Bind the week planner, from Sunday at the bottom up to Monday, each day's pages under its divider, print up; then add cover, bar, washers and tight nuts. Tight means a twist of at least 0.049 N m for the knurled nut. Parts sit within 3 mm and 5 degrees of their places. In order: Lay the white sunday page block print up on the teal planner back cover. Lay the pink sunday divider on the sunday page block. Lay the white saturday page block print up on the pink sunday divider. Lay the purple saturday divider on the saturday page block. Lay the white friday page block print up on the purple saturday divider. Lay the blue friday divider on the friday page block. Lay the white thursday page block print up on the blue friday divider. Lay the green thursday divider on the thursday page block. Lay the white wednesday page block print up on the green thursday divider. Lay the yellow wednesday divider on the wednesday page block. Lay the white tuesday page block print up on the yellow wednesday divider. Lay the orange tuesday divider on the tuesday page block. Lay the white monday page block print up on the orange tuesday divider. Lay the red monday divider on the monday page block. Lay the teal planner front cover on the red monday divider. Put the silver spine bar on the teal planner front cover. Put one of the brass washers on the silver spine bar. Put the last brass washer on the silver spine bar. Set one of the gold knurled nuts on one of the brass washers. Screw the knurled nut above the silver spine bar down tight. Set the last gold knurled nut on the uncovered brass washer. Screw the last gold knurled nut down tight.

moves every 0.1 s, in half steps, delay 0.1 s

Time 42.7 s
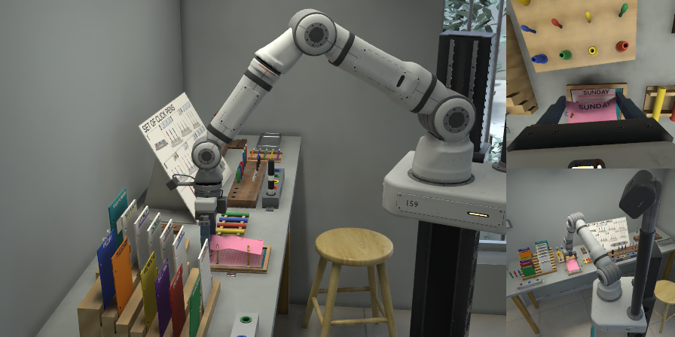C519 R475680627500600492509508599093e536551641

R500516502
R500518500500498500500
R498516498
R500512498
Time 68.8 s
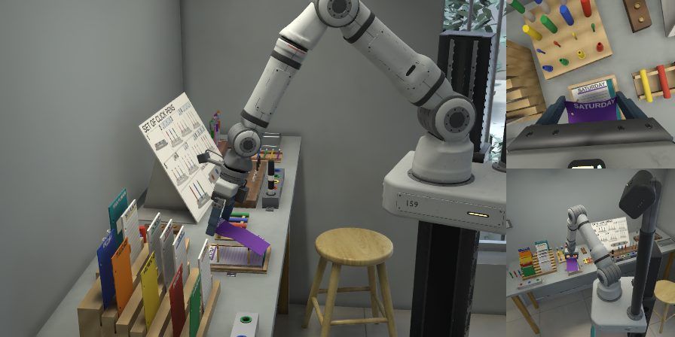C519 R480670631473596497531512594094e548536641

R509514512504520474500
R509512510505516478500
R506508507505512485500
R503504505502508491500
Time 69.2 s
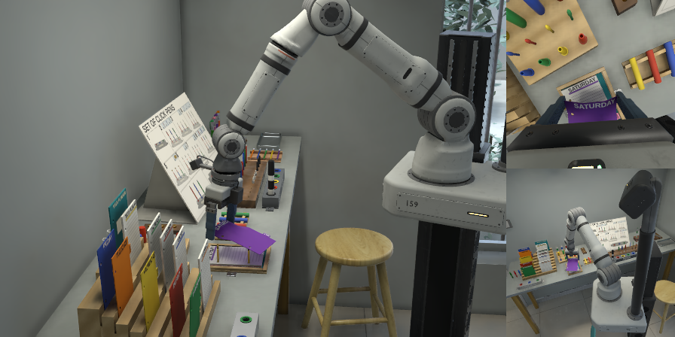C519 R481673633491600503545502589094e544540641

hold
hold
hold
R495500495498492500500
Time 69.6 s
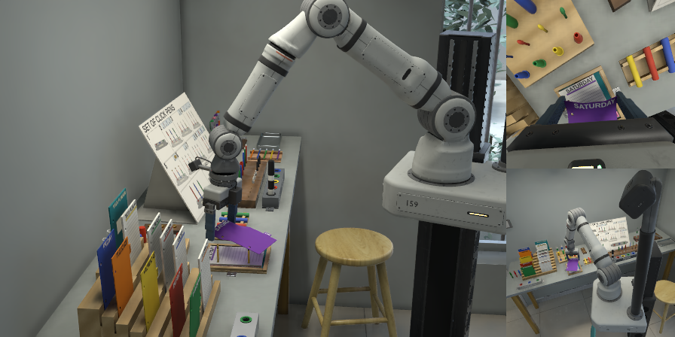C519 R482673634493600503547500588094e543541641

R489502488498484498500
R479506482495474497500
R474506477493468497500
R479506480493472497500
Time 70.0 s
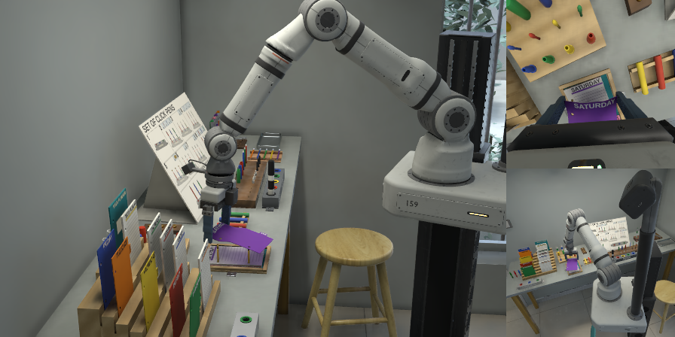C519 R479674631495600500534502594094e542543641

R486504485495480497500
R492506492496486493500
R495510497497488488500
R498512498497490486500
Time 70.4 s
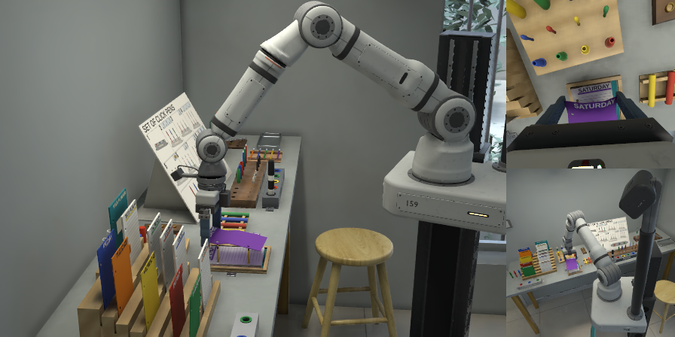C519 R476675628499600496520504598094e539547641

R500514498497492488500
R498510498499492494500
R496506499500492500500
R496502499501492504500
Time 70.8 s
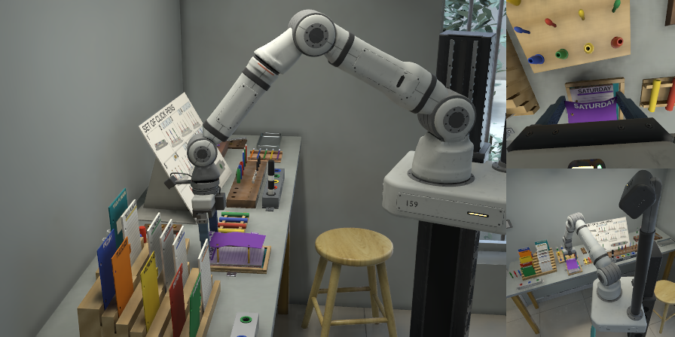C519 R475678628506600495514505599094e536552641

R498502498501492506500
R500504500502498508500
R500508502500502508500
R500512502499504504500
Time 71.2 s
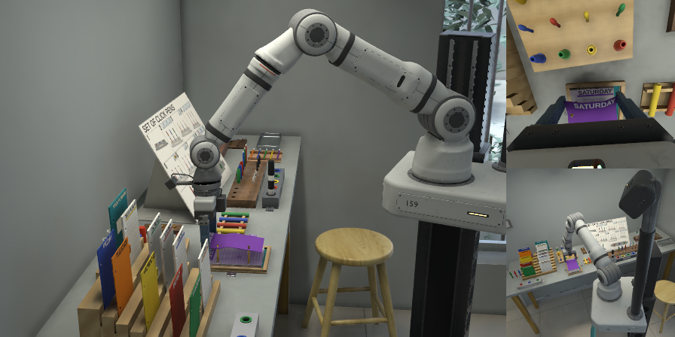C519 R475679628502600496510504599094e536551640

R500514502
R500516500
R500516498500498500500
R500514498
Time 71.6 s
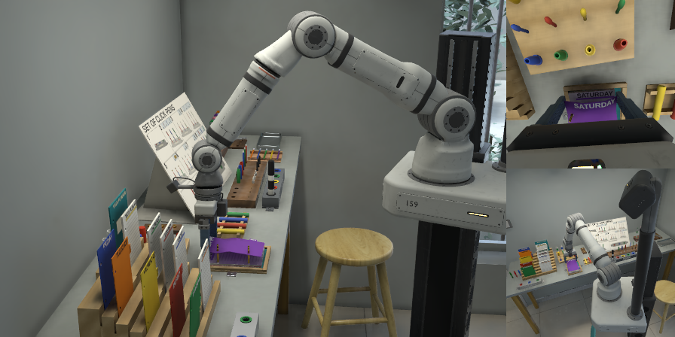C519 R475682628501600495512505599094e535552640

R500510500
R500506500
hold
hold
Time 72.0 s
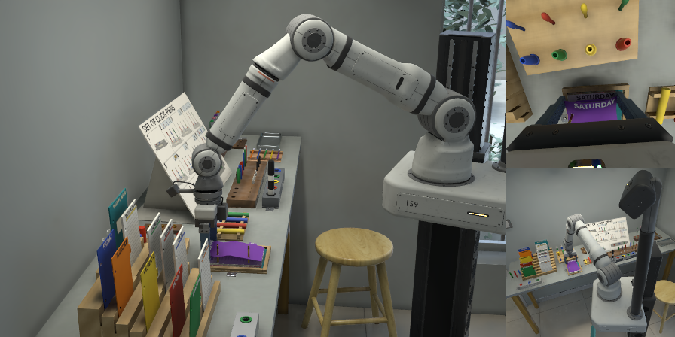C519 R475684628501600495511505599094e534554640

hold
R500498500500500500516
hold
hold
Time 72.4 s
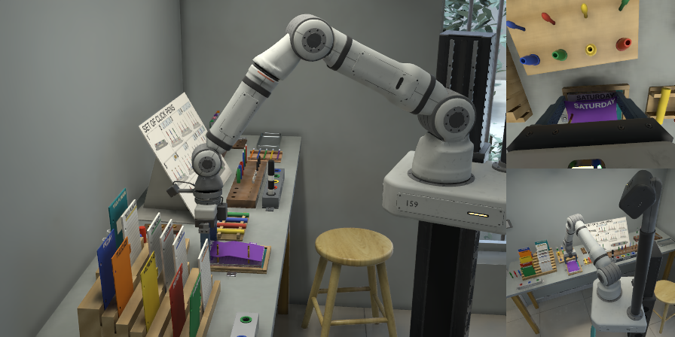C519 R475684628501600495511505599094e534554640

hold
hold
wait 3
R500498502
R501496504
